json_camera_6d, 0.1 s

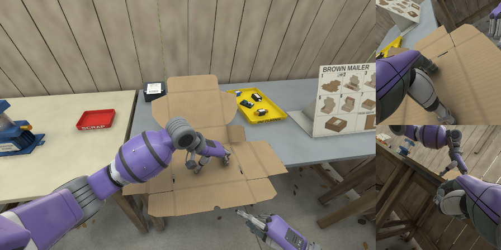R 201 321 487, -49 24 84, -54 -84 -7, 0, tips 33 78 95, 28 110 121, 5 40 64, -10 37 59. L 87 150 548, 1 74 68, -95 22 -22, 96, tips 15 12 123, 21 -106 124, 4 -106 125, -13 -107 122. Base. Head 19 42. Camera 1275, 0 -74 -67
{"right": {"position": [0.201, 0.321, 0.487], "rotation": [-0.688, 0.489, -0.536, -0.539, -0.839, -0.075], "gripper": 0.000, "thumb": [0.033, 0.078, 0.095], "index": [0.028, 0.110, 0.121], "middle": [0.005, 0.040, 0.064], "ring": [-0.010, 0.037, 0.059]}, "left": {"position": [0.087, 0.150, 0.548], "rotation": [0.314, 0.639, -0.702, -0.949, 0.221, -0.223], "gripper": 0.096, "thumb": [0.015, 0.012, 0.123], "index": [0.021, -0.106, 0.124], "middle": [0.004, -0.106, 0.125], "ring": [-0.013, -0.107, 0.122]}, "base": [0.000, 0.000, 0.000], "head": [0.332, 0.736]}

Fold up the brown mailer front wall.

{"right": {"position": [0.201, 0.296, 0.489], "rotation": [-0.668, 0.501, -0.550, -0.564, -0.824, -0.065], "gripper": 0.000, "thumb": [0.033, 0.078, 0.094], "index": [0.028, 0.110, 0.121], "middle": [0.005, 0.040, 0.064], "ring": [-0.010, 0.037, 0.059]}, "left": {"position": [0.086, 0.155, 0.552], "rotation": [0.314, 0.635, -0.706, -0.949, 0.204, -0.239], "gripper": 0.096, "thumb": [0.015, 0.012, 0.123], "index": [0.021, -0.106, 0.124], "middle": [0.004, -0.106, 0.126], "ring": [-0.013, -0.107, 0.122]}, "base": [0.000, 0.000, 0.000], "head": [0.331, 0.736]}
